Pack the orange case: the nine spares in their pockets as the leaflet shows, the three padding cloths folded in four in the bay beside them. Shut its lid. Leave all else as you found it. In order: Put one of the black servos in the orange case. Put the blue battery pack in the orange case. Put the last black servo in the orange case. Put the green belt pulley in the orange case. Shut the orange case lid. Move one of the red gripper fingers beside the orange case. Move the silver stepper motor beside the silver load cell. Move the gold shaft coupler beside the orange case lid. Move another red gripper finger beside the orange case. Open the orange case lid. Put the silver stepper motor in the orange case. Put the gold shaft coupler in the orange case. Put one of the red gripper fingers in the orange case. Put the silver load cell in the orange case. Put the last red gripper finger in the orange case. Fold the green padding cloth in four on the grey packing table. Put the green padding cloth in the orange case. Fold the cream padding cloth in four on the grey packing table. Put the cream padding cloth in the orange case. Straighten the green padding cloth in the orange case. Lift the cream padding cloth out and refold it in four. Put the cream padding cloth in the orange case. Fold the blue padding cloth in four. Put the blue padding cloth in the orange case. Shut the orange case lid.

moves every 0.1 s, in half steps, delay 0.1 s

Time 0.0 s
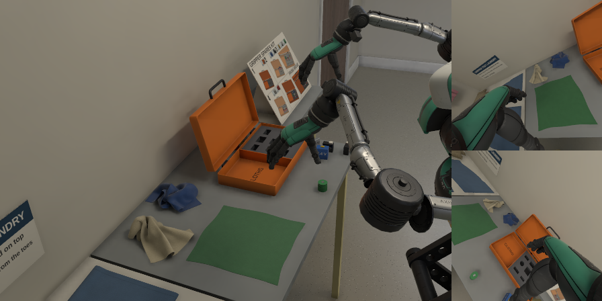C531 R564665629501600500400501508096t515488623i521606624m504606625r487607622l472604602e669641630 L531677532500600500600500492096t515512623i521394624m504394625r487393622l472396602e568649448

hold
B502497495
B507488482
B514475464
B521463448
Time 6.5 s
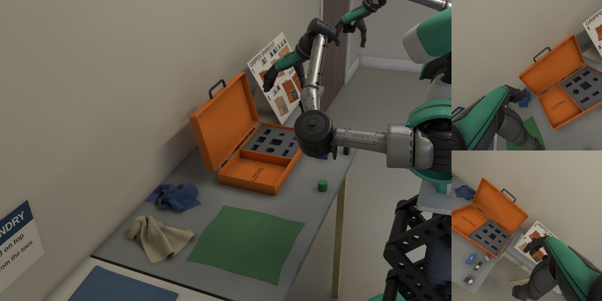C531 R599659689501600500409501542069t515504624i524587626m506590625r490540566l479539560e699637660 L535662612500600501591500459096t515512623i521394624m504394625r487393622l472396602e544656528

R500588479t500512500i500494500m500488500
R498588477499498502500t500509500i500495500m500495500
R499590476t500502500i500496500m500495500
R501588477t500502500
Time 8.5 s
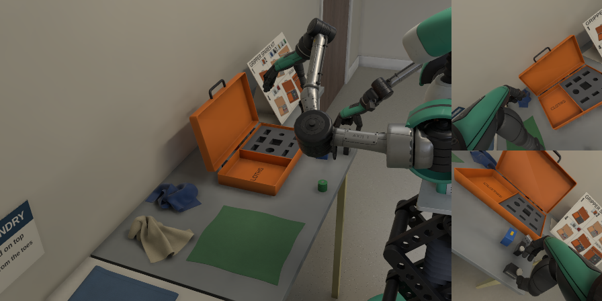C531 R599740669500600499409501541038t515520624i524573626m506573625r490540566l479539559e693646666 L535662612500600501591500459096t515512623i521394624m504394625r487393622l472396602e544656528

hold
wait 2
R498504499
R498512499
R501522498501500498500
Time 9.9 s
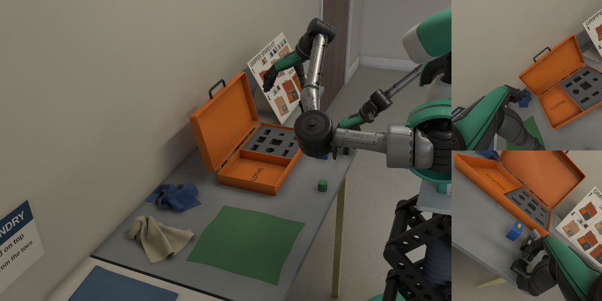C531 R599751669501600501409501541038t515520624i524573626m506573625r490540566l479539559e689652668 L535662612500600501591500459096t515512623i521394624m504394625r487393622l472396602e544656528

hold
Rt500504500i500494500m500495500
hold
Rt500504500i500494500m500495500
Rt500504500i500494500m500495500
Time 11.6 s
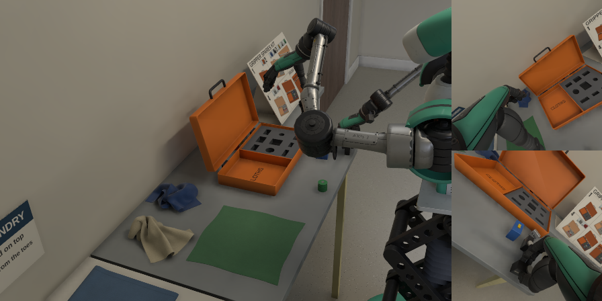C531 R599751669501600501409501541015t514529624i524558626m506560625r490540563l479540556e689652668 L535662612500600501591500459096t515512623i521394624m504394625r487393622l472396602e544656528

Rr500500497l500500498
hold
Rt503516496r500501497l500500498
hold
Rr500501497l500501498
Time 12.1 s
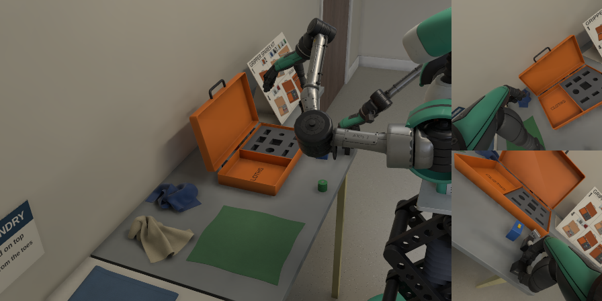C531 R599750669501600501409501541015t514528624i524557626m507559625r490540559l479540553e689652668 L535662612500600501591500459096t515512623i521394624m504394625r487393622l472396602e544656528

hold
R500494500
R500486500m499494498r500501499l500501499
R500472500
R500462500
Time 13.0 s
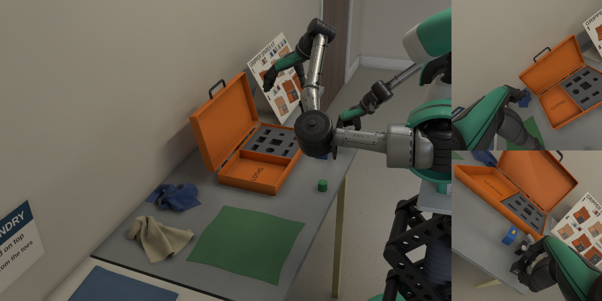C531 R599741669501600501409500541015t515528624i524557626m506559625r490543556l478542551e693646666 L535662612500600501591500459096t515512623i521394624m504394625r487393622l472396602e544656528

R462468515500502500500
R447478523
R430488530500504500500
R421494535500504500500
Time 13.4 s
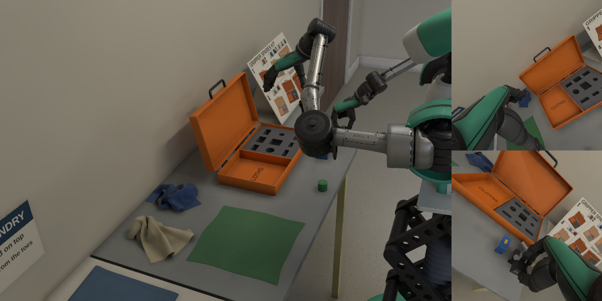C531 R592734672501600501409500542015t515528624i524557626m506559625r490543556l478542551e691648667 L535662612500600501591501459096t515512623i521394624m504394625r487393622l472396602e544656528

R417498537502504501500
R417498537502504501500
R417498537502504501500
R414496537502504501500e429544510
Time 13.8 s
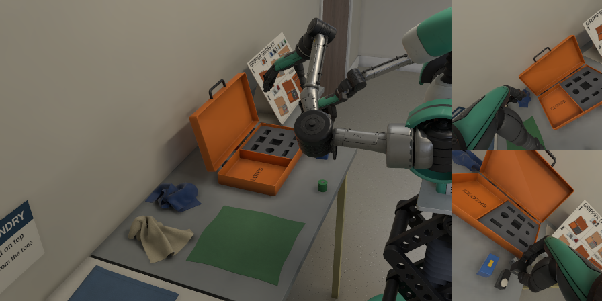C531 R576733679501600501410501544015t515528624i524557626m506559625r490543556l478542551e679660672 L535662612500600501591501459096t515512623i521394624m504394625r487393622l472396602e544656528

R415498539503504503500t504516496
R415496539503506503500
R417500537
R417498537503504500500
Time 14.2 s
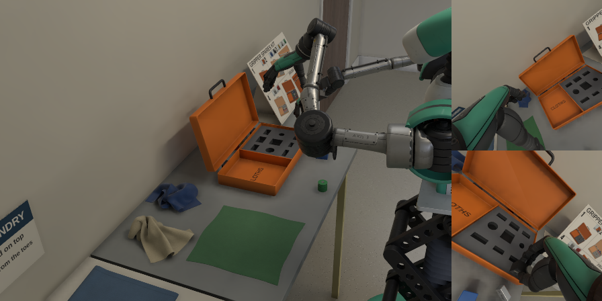C531 R559733687501600501412500547015t515528625i524558626m506559625r490543556l478542551e664668673 L535662612500600501591501459096t515512623i521394624m504394625r487393622l472396602e544656528

R417498537504504501500
R417498537503506503500
R418500536
R424502535502504501500
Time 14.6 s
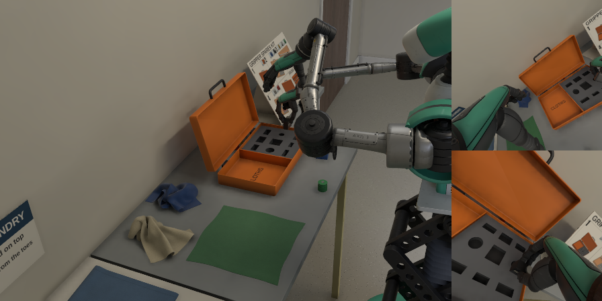C531 R542733694501600502413500549015t516528625i524558626m506559625r490543556l478542551e647674671 L535662612500600501591501459096t515512623i521394624m504394625r487393622l472396602e544656528

R433508530504504501500
R444516526
R460522519
R476524513
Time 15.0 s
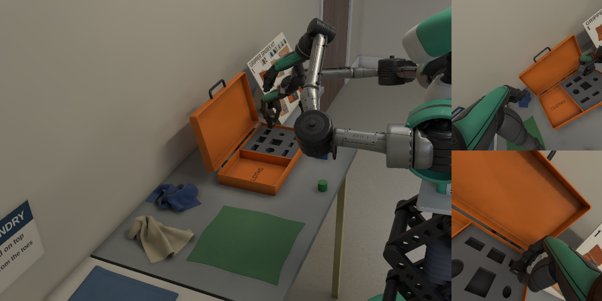C531 R528735700501600502414499551015t516528625i524558626m506559625r490543556l478542551e630677665 L535662612500600501591501459096t515512623i521394624m504394625r487393622l472396602e544656528

R487518510
R492512506t502516495i498489496m500496498
hold
hold
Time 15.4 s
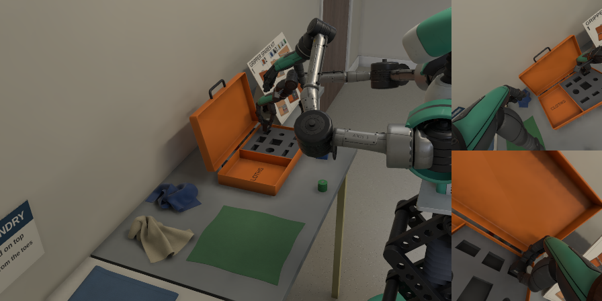C531 R525739702500600503414499551015t516528625i524558626m506559625r490543556l478542551e625678662 L535662612500600501591501459096t515512623i521394624m504394625r487393622l472396602e544656528

hold
hold
hold
R502500501
R502502501
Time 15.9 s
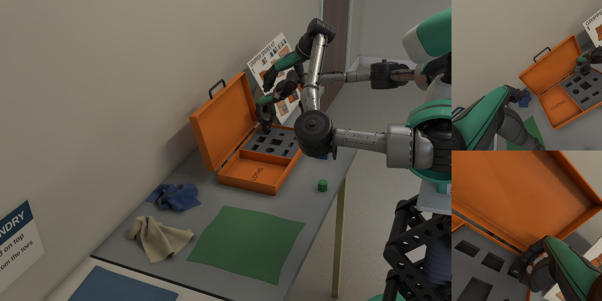C531 R524740703500600504414498551015t515528624i524558626m506559625r490543556l478542551e625678662 L535662612500600501591500459096t515512623i521394624m504394625r487393622l472396602e544656528

R502506501
R502508501
R503508503
R503508503499498502500
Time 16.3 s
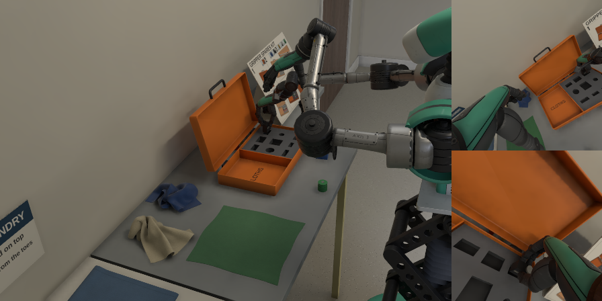C531 R525741703500600504414498551015t515528624i524558626m506559625r490543556l478542551e624678662 L535662612500600501591500459096t515512623i521394624m504394625r487393622l472396602e544656528

R503510503
R502512501
R500512500
R500510500
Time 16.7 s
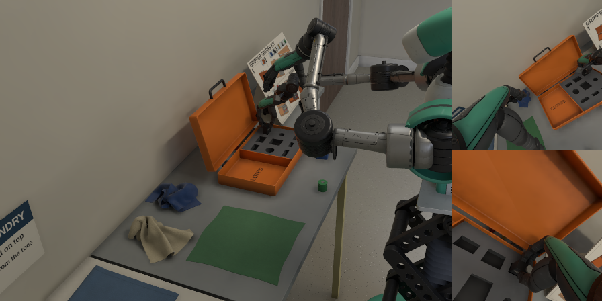C531 R525743704499600503414498551015t515528624i524558626m506559625r490543556l478542551e624679661 L535662612500600501591500459096t515512623i521394624m504394625r487393622l472396602e544656528

R500510500
R500510500
R501512498
R500512497
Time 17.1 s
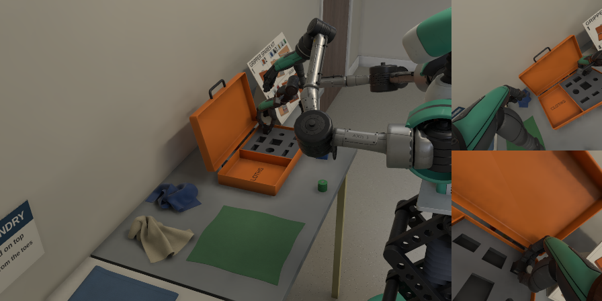C531 R525746704500600503414498550015t515528624i524558626m506559625r490543556l478542551e624680660 L535662612500600501591500459096t515512623i521394624m504394625r487393622l472396602e544656528

R498510499
R500508500
R502506501
hold
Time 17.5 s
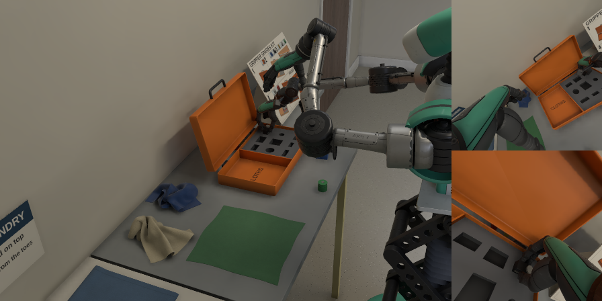C531 R525747703499600503414498550015t515528624i524558626m506559625r490543556l478542551e623681660 L535662612500600501591501459096t515512623i521394624m504394625r487393622l472396602e544656528

R500500500
hold
hold
hold
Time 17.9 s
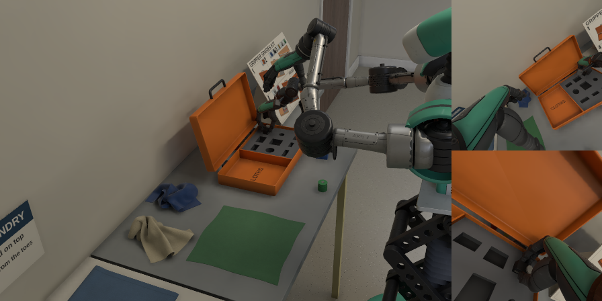C531 R525747703499600503414498550015t515528624i524558626m506559625r490543556l478542551e623681660 L535662612500600501591500459096t515512623i521394624m504394625r487393622l472396602e544656528

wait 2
R502500501t502509498i499493498m500497499
Rt500502500i500499500m500499500
Rt500499500i500501500m500501500
Rt500499500i499502500m500502500
Rt500498500m500502500
Rt500498500i500502500m500503500
Rt500493500i500509500m500509500r500498502l500499502
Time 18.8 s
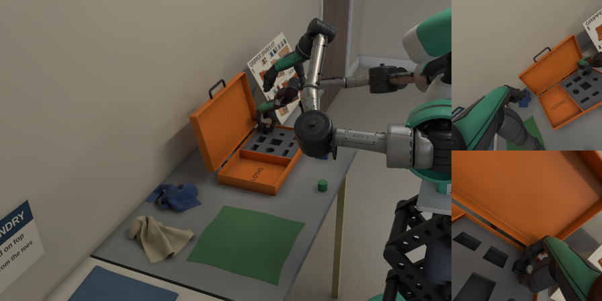C531 R525747704500600503414498550020t515526625i524560626m507562626r490543556l478542551e623681660 L535662612500600501591500459096t515512623i521394624m504394625r487393622l472396602e544656528

Rt500494500i500511500r500499504l501498503
Rt500497500i500509499r500498507l501498506
Rt500502500l501499503
Rr500500504l500500502
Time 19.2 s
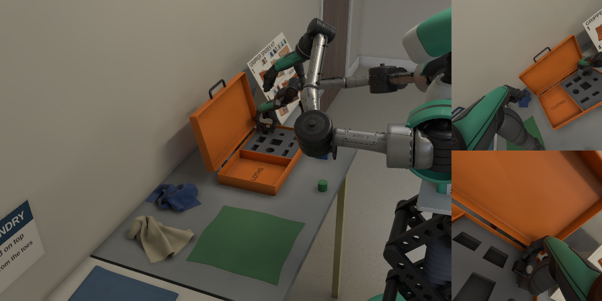C531 R525747704499600503414498551035t515521625i524570626m507570626r490541561l479540555e623681660 L535662612500600501591500459096t515512623i521394624m504394625r487393622l472396602e544656528

Rr500500502l500500502
Rr500500502
Ri500499500r500500502
Rr500500502l501500502
Rr500499501
Rr500499501
hold
R500494500
R501488498
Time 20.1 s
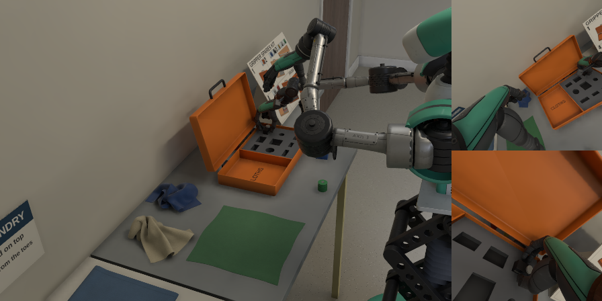C531 R525747704499600503414498550032t515523625i524570625m507570626r490540566l479539559e623681660 L535662612500600501591500459096t515512623i521394624m504394625r487393622l472396602e544656528

R501474498
R501464498t500499500i500501500m500501500
R504458498500496500500t500496500i500505500m500504500
R508458494498490499500
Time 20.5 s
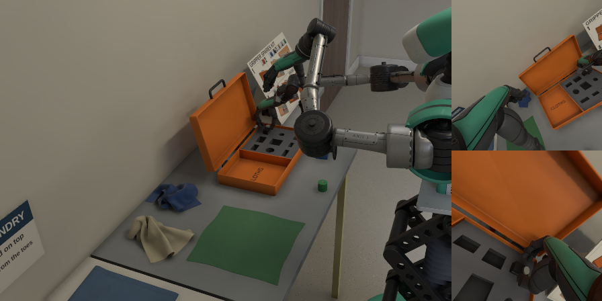C531 R525743703499600503414498551032t515523625i524570625m507571626r490540566l479539559e625680661 L535662612500600501591500459096t515512623i521394624m504394625r487393622l472396602e544656528

R516466487498482499500
R521476481500476500500
R531490476501470498500
R533494473501464498500
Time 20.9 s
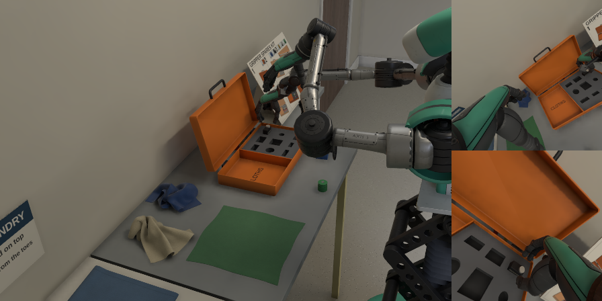C531 R528736701499600503409498541040t515519625i524575625m507574626r490540566l479539559e630678665 L535662612500600501591500459096t515512623i521394624m504394625r487393622l472396602e544656528

R534498471498462499500
R533498473498462499500
R534500471498462499500
R534498471498462499500
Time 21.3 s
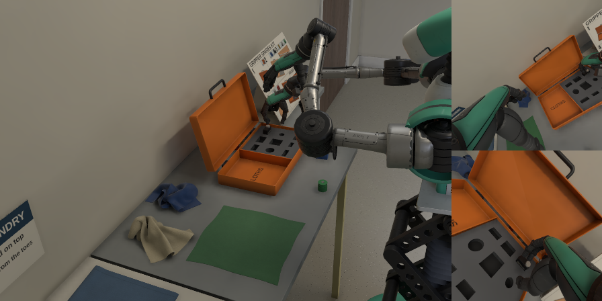C531 R534736696500600503401499517040t515519625i524575625m507574626r490540566l479539559e638678668 L535662612500600501591500459096t515512623i521394624m504394625r487393622l472396602e544656528

R534498471498462499500
R534498471498462499500
R534498471498462499500
R533498473498462499500
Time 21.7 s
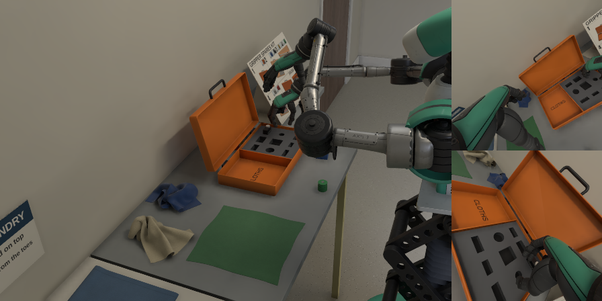C531 R541735690499600503400500490040t515519625i524575625m507574626r490540566l479539559e645678669 L535662612500600501591500459096t515512623i521394624m504394625r487393622l472396602e544656528

R533500473498462499500e516494506
R534500471498462499500
R534498471500462497500
R534498471500462497500
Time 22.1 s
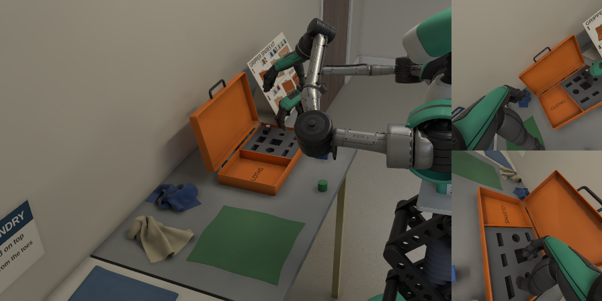C531 R548735684499600502407500464040t515519625i524575625m507574626r490540566l479539559e649677670 L535662612500600501591500459096t515512623i521394624m504394625r487393622l472396602e544656528

R533498473500462497500
R534498471498462499500
R534498471498462499500
R534498471498462499500
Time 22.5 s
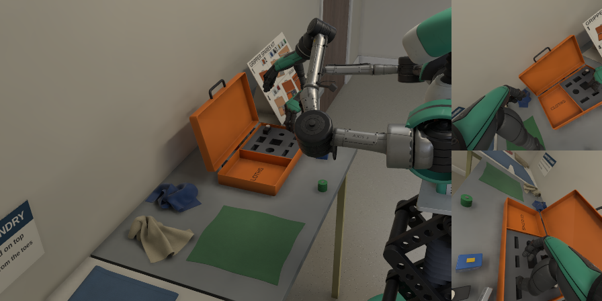C531 R555735678500600502419501441040t515519625i524575625m507574626r490540566l479539559e651677671 L535662612500600501591500459096t515512623i521394624m504394625r487393622l472396602e544656528

R534500471500462497500
R534500471500462497500
R533498473500462497500
R533498473498462499500
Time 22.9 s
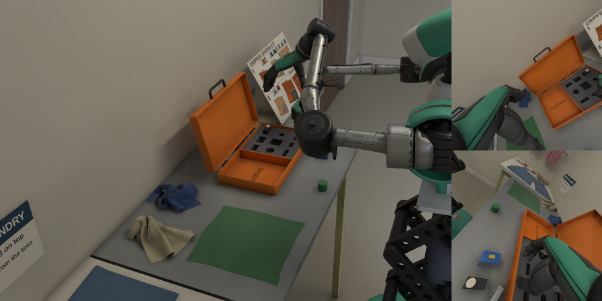C531 R561735672500600501438501422040t515519625i524575625m507574626r490540566l479539559e653677671 L535662612500600501591500459096t515512623i521394624m504394625r487393622l472396602e544656528

R533500473498464499500
R533502473500466497500
R532506475500472497500
R532512477498478499500
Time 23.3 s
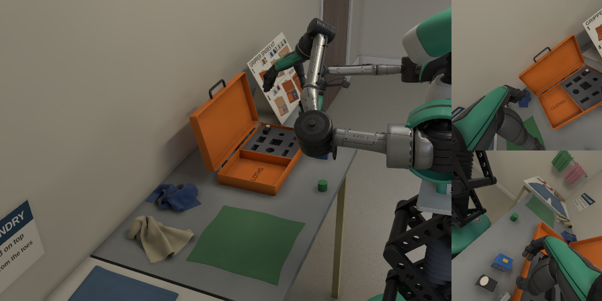C531 R568734667501600501460501408040t515519625i524575625m507574626r490540566l479539559e654677671 L535662612500600501591500459096t515512623i521394624m504394625r487393622l472396602e544656528

R530518480500486500500e516494503
R524520487500492500500
R518518491
R512514495
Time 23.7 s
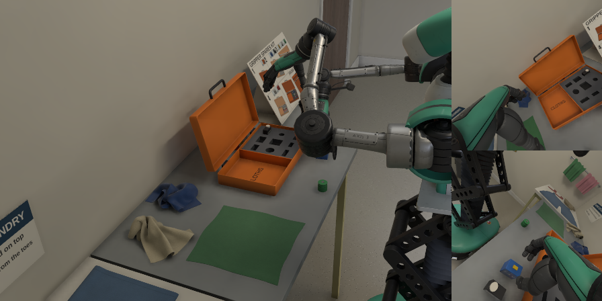C531 R574737663501600501471501404040t515519625i524575625m507574626r490540566l479539559e657676671 L535662612500600501591500459096t515512623i521394624m504394625r487393622l472396602e544656528

R505506497
R501502498
hold
hold
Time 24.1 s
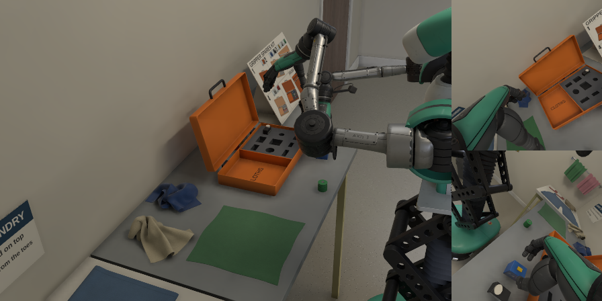C531 R575740662501600501471501404040t515519625i524575625m507574626r490540566l479539559e658677671 L535662612500600501591500459096t515512623i521394624m504394625r487393622l472396602e544656528

hold
R500504500
R500510500
R498520499
R497528500
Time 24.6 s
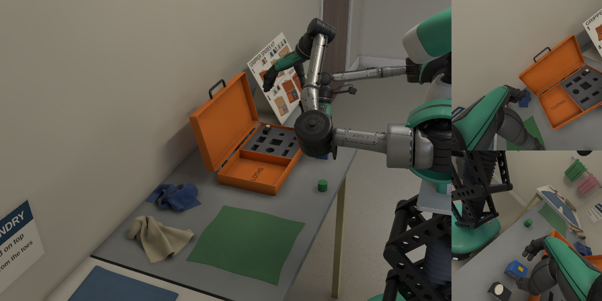C531 R575741662501600501471501404040t515519625i524575625m507574626r490540566l479539559e658677671 L535662612500600501591500459096t515512623i521394624m504394625r487393622l472396602e544656528

R496532499498500499500
R496532499
R497524500
R500516500
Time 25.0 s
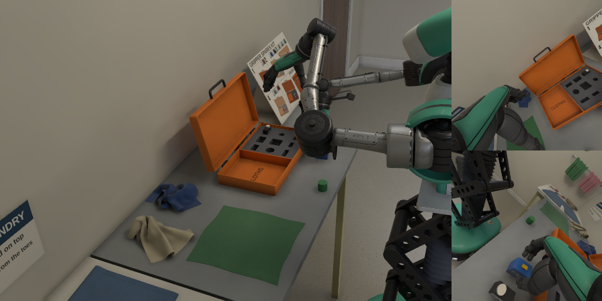C531 R575747662502600500471500404040t515519625i524575625m507574626r490540566l479539559e656680670 L535662612500600501591500459096t515512623i521394624m504394625r487393622l472396602e544656528

hold
hold
hold
R500500500t500504500i500497500m500496500
Rt500507500i500495500m500494500
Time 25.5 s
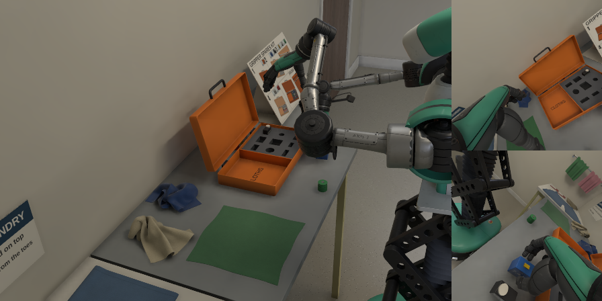C531 R575749662501600500471500404040t515519625i524575625m507574626r490540566l479539559e656681670 L535662612500600501591500459096t515512623i521394624m504394625r487393622l472396602e544656528

hold
Rt500505500i500495500m500494500
Rt500505500i500495500m500494500
Rt500505500i500495500m500494500
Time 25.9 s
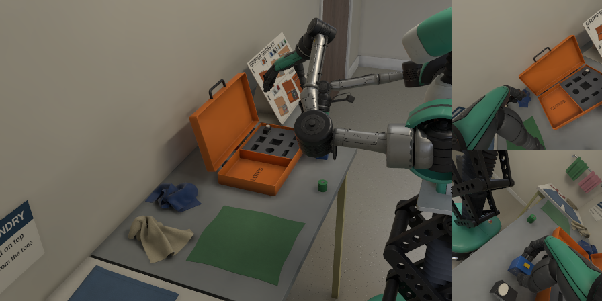C531 R575749662501600500471500404027t515526625i524569625m507567626r490540566l479539559e656681670 L535662612500600501591500459096t515512623i521394624m504394625r487393622l472396602e544656528

Rt500500499i500495500m500499499
Rt500504499i499499500m500497499
Rt501511497i499497499m499495497r500500498l500500499
Rt501517496i499496498m499492497r500500497l500500497
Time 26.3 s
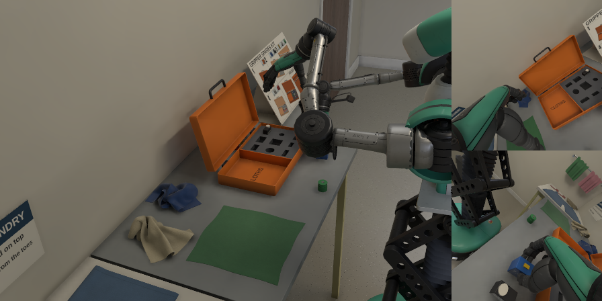C531 R575749662501600500471500404025t515526625i524566626m507566626r490540566l479539559e656681670 L535662612500600501591500459096t515512623i521394624m504394625r487393622l472396602e544656528

Rt501517496i499494498
Rt501515496m500492497r500500497
Rr500500497l501501498
Rl501501498
Rr500500497l501501498
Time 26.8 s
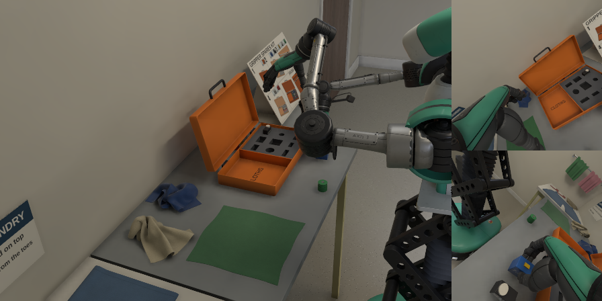C531 R575749662501600500471500404023t515528624i524567625m506566625r490540562l479540556e656681670 L535662612500600501591500459096t515512623i521394624m504394625r487393622l472396602e544656528

Rl500500498
Rr500501497l500500498
hold
R500494500r500501498l500501498
R500488500
R500474500
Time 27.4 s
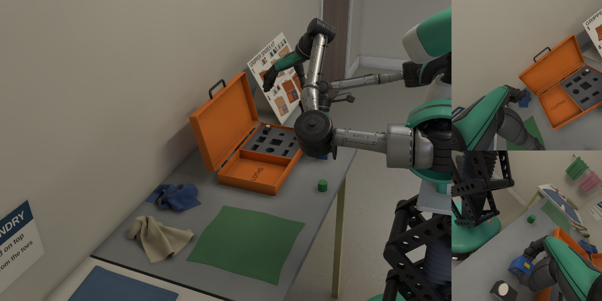C531 R575749662501600500471500404023t515528624i524567625m506566625r490541558l478541553e656681670 L535662612500600501591500459096t515512623i521394624m504394625r487393622l472396602e544656528

R501460498t500515496r500501499l500501499
R500448500
R499442502500502500500
R492446504500508500500r500501499
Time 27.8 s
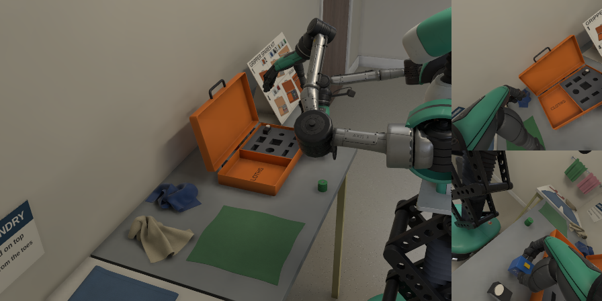C531 R574742662501600500471500404023t515528624i524566625m506566626r490542557l478542551e657678671 L535662612500600501591500459096t515512623i521394624m504394625r487393622l472396602e544656528

R484456507500514500500
R475468511499522502500
R467482514499530502500
R462492518500536500500
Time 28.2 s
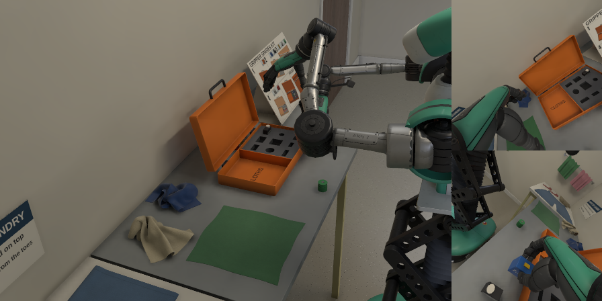C531 R571733663501600500462500407023t515528624i524566625m506566626r490542556l478542551e657676671 L535662612500600501591500459096t515512623i521394624m504394625r487393622l472396602e544656528

R458498519500540500500e489496501
R456498521500540500500
R458498519500540500500
R458498519502540501500
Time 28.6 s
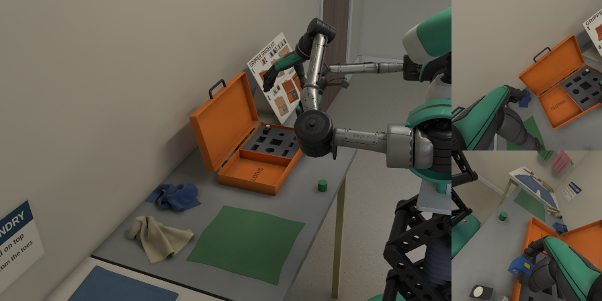C531 R563732668501600499439500421023t515528624i524566625m506566626r490542556l478542551e655676671 L535662612500600501591500459096t515512623i521394624m504394625r487393622l472396602e544656528

R458498519502540501500
R456498518500540503500
R456498518500538503500
R458498519502540501500
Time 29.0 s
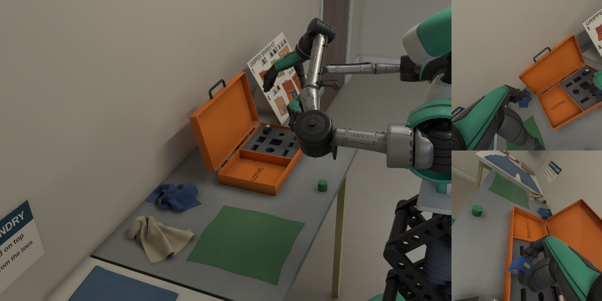C531 R555732671501600499420501440023t515528624i524566625m506566626r490542556l478542551e652676671 L535662612500600501591500459096t515512623i521394624m504394625r487393622l472396602e544656528

R458498519500540500500
R456498518500540500500
R458498519502540501500
R458498519502538501500
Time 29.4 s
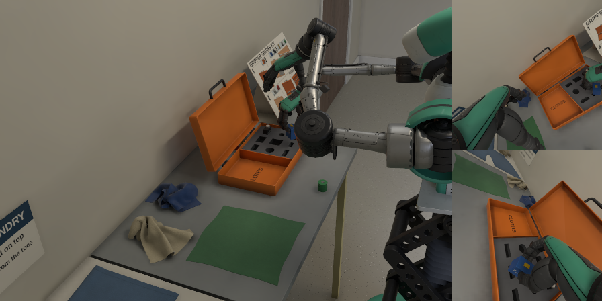C531 R546732676501600499406501465023t515528624i524566625m506566626r490542556l478542551e648677670 L535662612500600501591500459096t515512623i521394624m504394625r487393622l472396602e544656528

R458498519502538501500
R456498518502540501500
R456498518502540501500e468494494
R458498519502540501500
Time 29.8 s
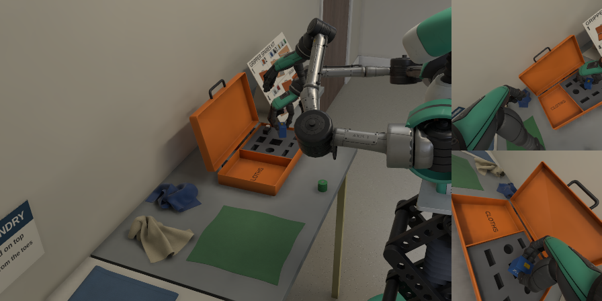C531 R537732680501600500400501491023t515528624i524566625m506566626r490542556l478542551e643678669 L535662612500600501591501459096t515512623i521394624m504394625r487393622l472396602e544656528

R458498519502540501500
R458498519502540501500
R459502518501538498500
R462504518501534498500
